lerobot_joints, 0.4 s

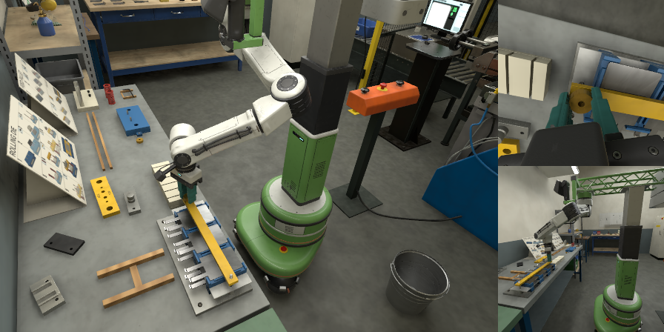R joints -91 84 118 106 -75 -65 136, 623 235 94, -1 0 -100, -39 92 0, 28. Torso joints 584. Base. Camera 868 1013 841, -41 -68 -61, -87 48 5
{"j1.pos": -90.6, "j2.pos": 83.5, "j3.pos": 118.3, "j4.pos": 106.3, "j5.pos": -74.9, "j6.pos": -65.4, "j7.pos": 136.1, "grip.pos": 30, "t1.pos": 584.0, "forward.pos": 0.0, "left.pos": 0.0, "turn_left.pos": 0.0}

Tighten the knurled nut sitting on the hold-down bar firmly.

{"j1.pos": -90.0, "j2.pos": 85.1, "j3.pos": 119.7, "j4.pos": 106.6, "j5.pos": -75.7, "j6.pos": -63.1, "j7.pos": 166.4, "grip.pos": 46, "t1.pos": 583.4, "forward.pos": 0.0, "left.pos": 0.0, "turn_left.pos": 0.0}
